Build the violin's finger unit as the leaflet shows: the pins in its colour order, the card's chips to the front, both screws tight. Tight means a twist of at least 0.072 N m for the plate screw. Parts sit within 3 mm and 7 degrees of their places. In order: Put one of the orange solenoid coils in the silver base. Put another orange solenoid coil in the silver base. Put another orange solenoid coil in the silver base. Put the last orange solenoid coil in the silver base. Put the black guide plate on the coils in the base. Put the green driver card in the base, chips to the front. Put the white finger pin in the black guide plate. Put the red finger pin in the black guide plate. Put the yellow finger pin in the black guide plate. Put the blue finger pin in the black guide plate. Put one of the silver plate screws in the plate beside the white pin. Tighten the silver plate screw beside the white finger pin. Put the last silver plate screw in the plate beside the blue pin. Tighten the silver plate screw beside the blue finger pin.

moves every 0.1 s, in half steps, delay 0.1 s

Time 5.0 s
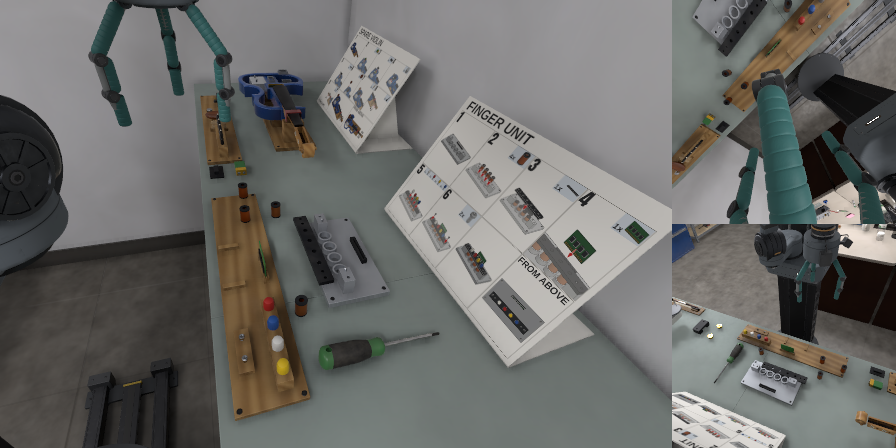C538 R447553377500600501531500405128e436465319

hold
B500504500
B500513500
B499526500
B499539500
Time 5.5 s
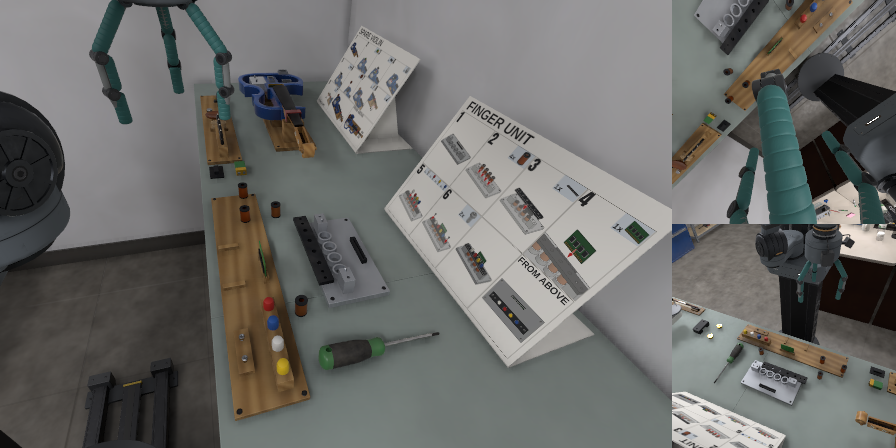C538 R446553379500600501531501405128e435465321

B500549500
B499557501
B499561501
B499563500
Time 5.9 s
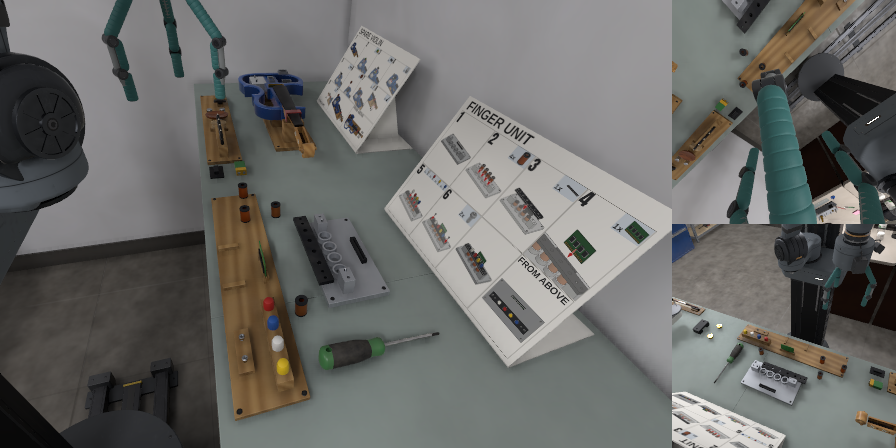C538 R439553401500600501531501405128e428465341

B499562500
B499557500
B499550500
B500541500
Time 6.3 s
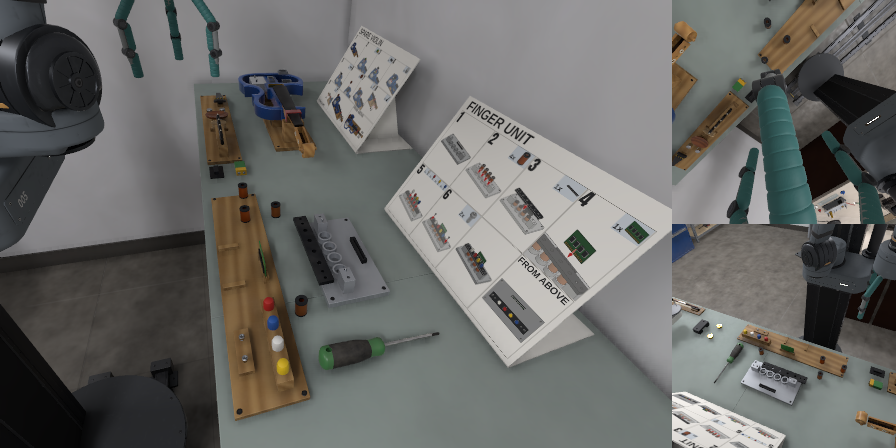C538 R430553427500600500531500405128e420465366

B500530501
B499517501
hold
hold
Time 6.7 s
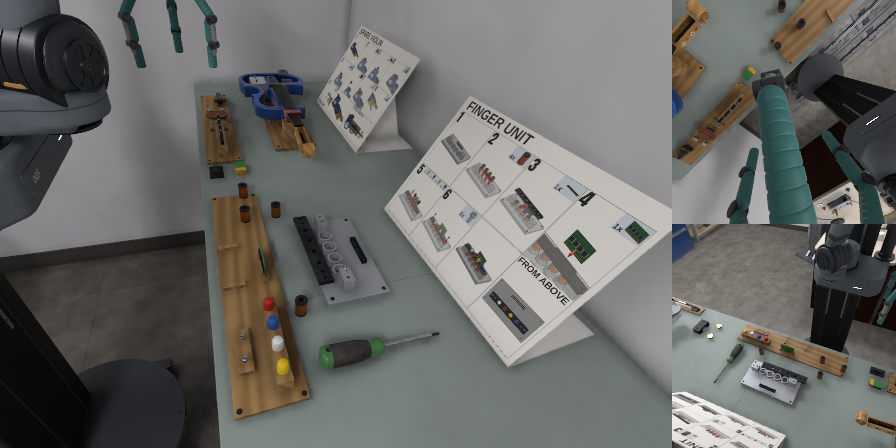C538 R426553438500600500531500405128e415465380

hold
hold
hold
hold
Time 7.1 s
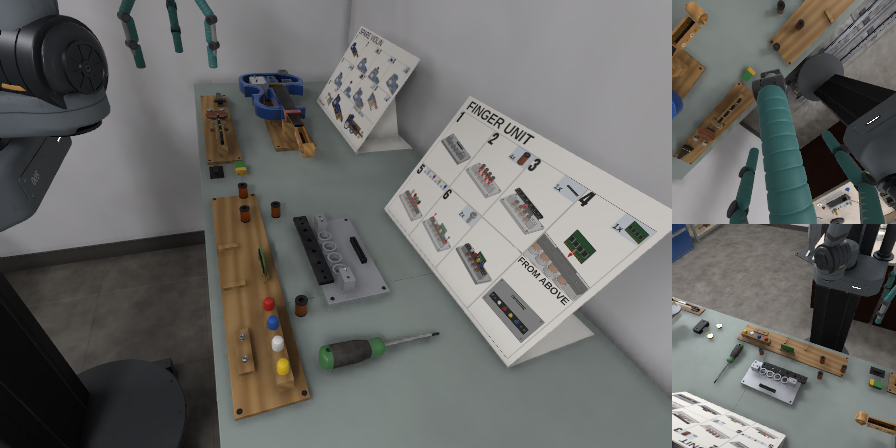C538 R426553437500600501531500405128e415465379

hold
hold
hold
hold
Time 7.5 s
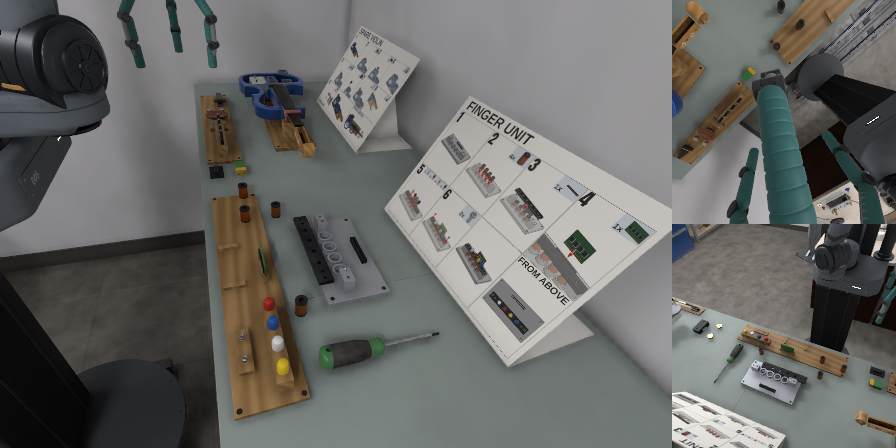C538 R426553437500600501531500405128e415465380

R505508498500500500460
R512520495500500500460
R521536491500500500460
R530552487500500500460
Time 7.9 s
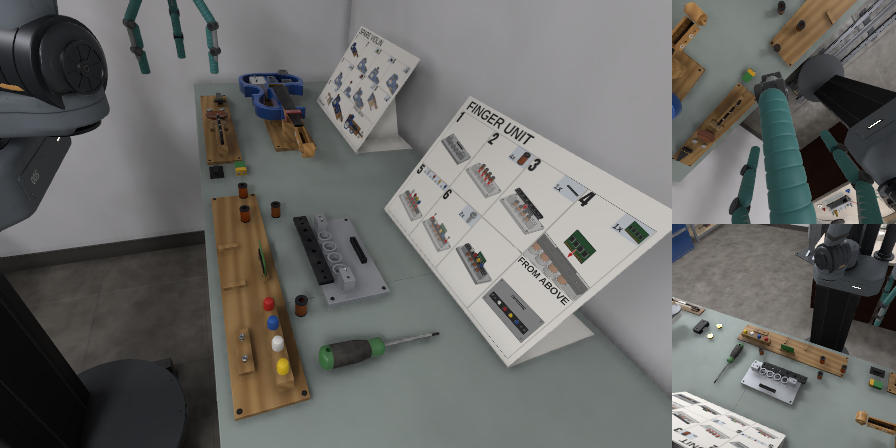C538 R428556436500600500531500405119e416466380

R539568483500500500460
R548578481500500500460
R550582480500500500460
R550580480502500501460
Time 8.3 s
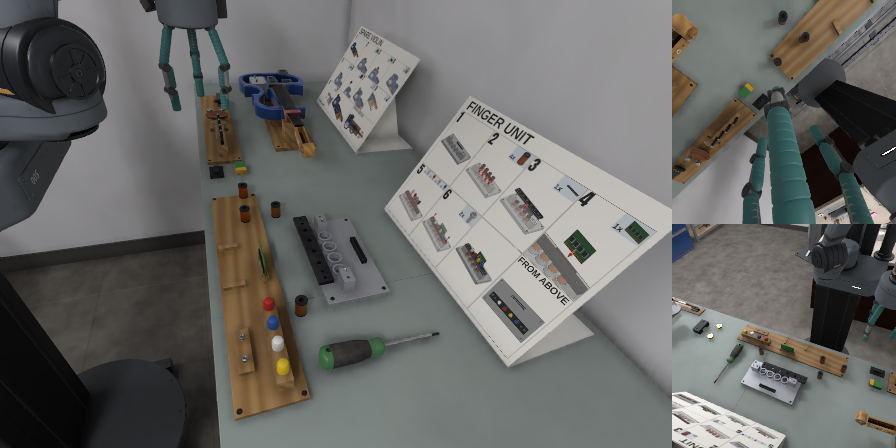C538 R437572433500600499531499405084e420467383

R552582481503500499464
R553584479
R548584481501498498500
R541580484
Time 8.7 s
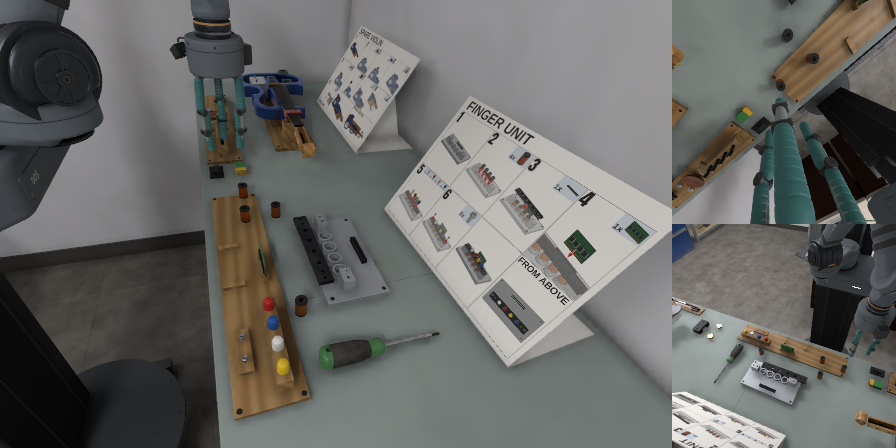C538 R448591428500600500531500405048e429473390

R530570487
R521556491
R511538497
R504522500
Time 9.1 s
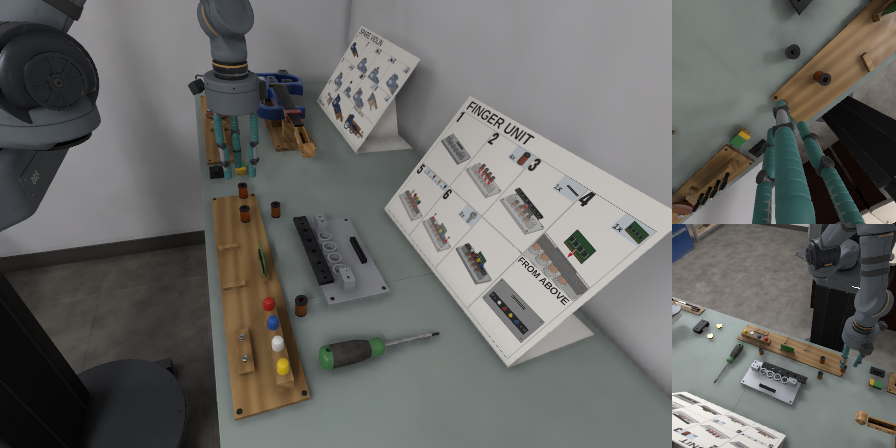C538 R454605426500600500532500405044e438481397

R500510500
R500502500500500500500
hold
R500500500
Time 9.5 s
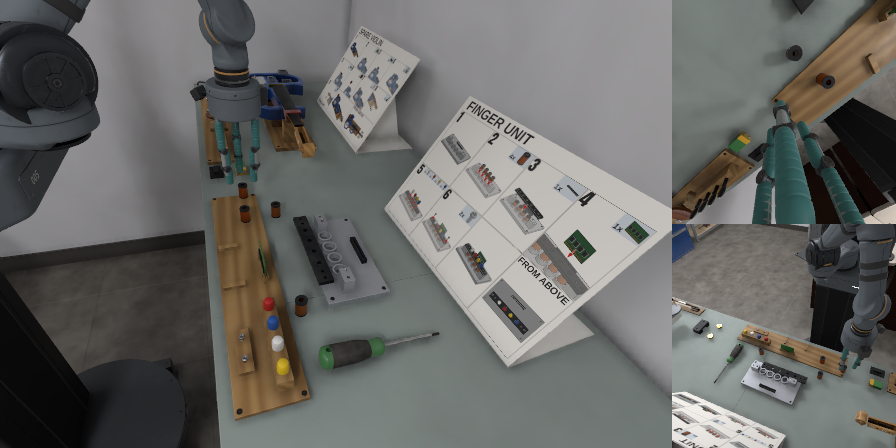C538 R455607426500600500532500405044e439482398

hold
hold
R502510497500500500489
R503520495
R503524495
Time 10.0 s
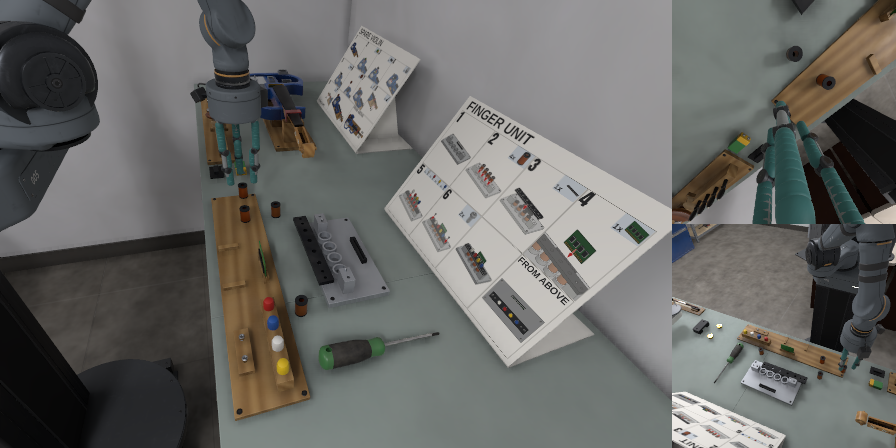C538 R455608425500600500532500405039e439483399

R503524499
R500524500
R500520500
R500514500
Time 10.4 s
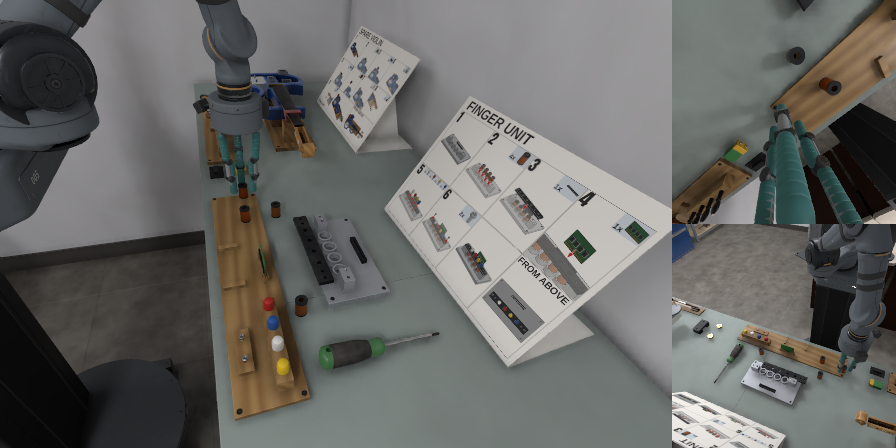C538 R455614425500600500532500405033e442486401

R500508500500500500479
hold
hold
hold
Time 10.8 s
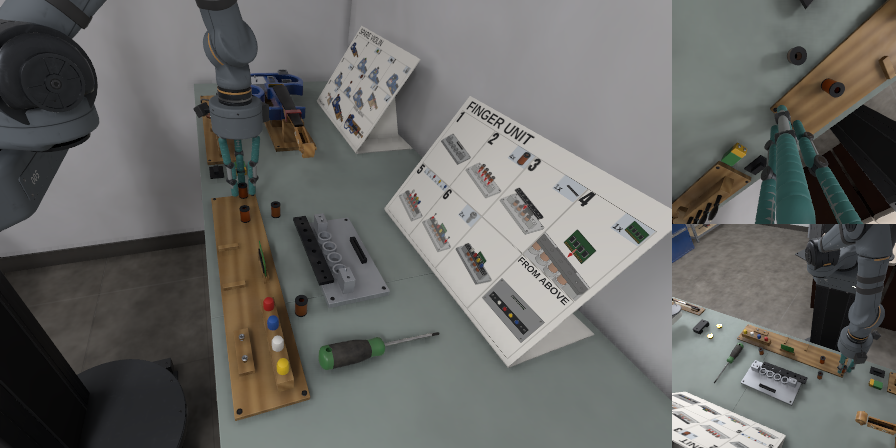C538 R455615425500600500532500405024e442488402

hold
hold
hold
hold
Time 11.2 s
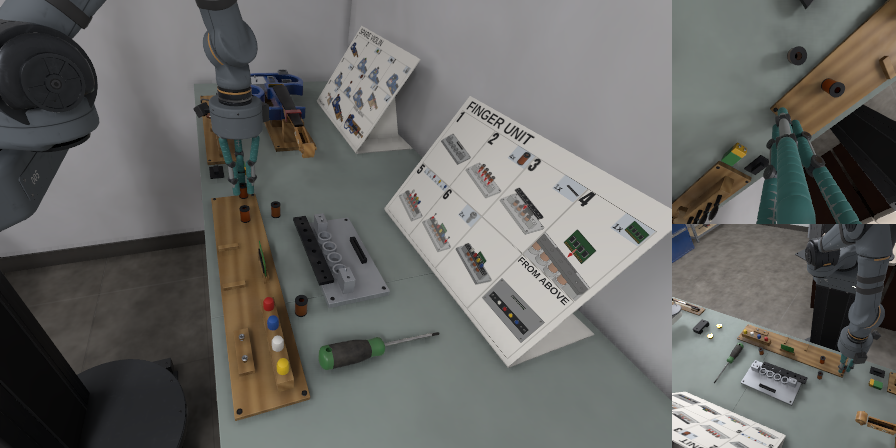C538 R455615425500600500532500405020e442488402

R500498500
R503490499
R507478495500496500500
R520458484500486500500
R536440472500476500500
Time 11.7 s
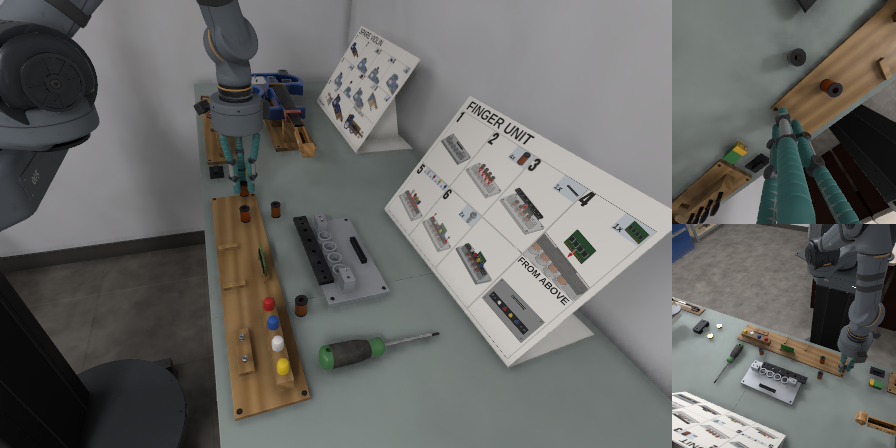C538 R456613424500600500533500406020e442486401

R559438457500464500500
R574446445500454500500
R586462436499448502500
R593480433499444502500
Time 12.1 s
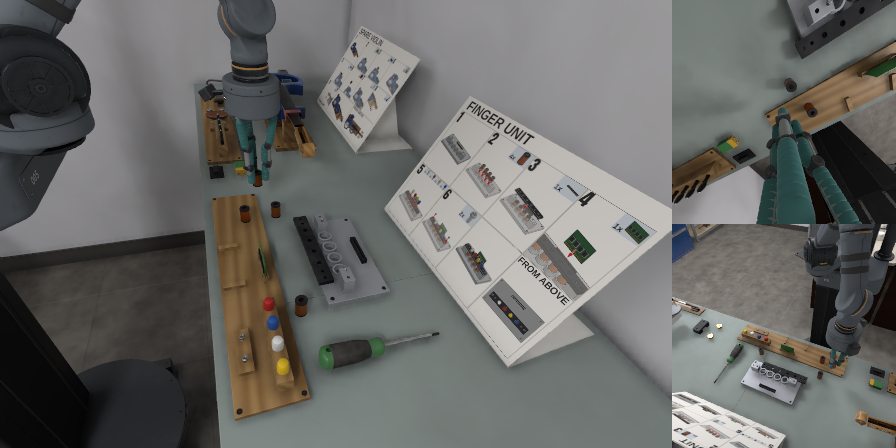C538 R467600416500600500556500417020e444480387

R593494433500442500500
R589500435501444498500
R585506438501446498500
R580514444501450498500
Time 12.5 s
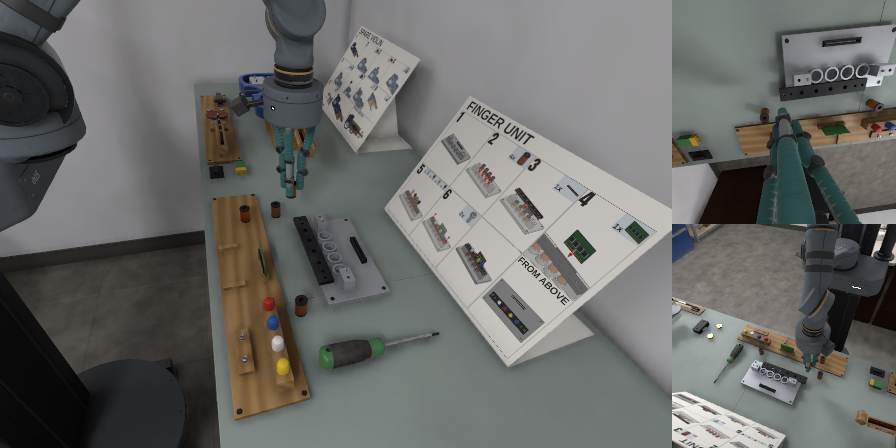C538 R487598401499600500585501448020e453482376

R565526454499460497500
R546536466499470497500
R527538481499482497500
R513534493499490497500
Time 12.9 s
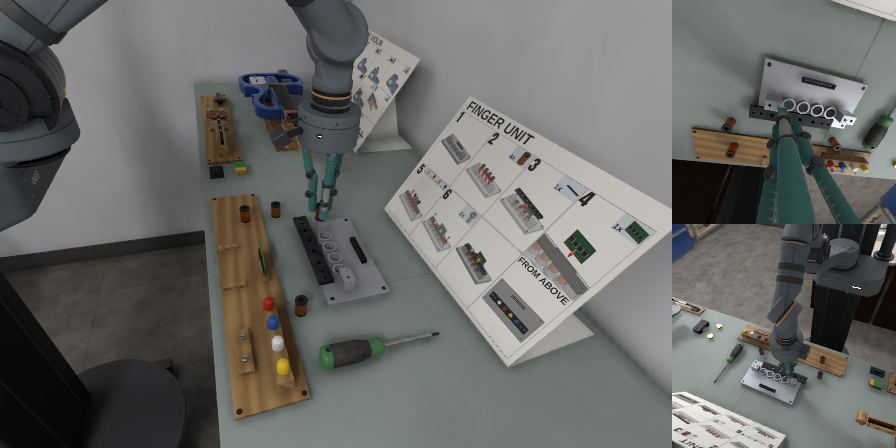C538 R502603391499600500597501476020e463489371

R505524498
R500514500
R497506501
R497502501
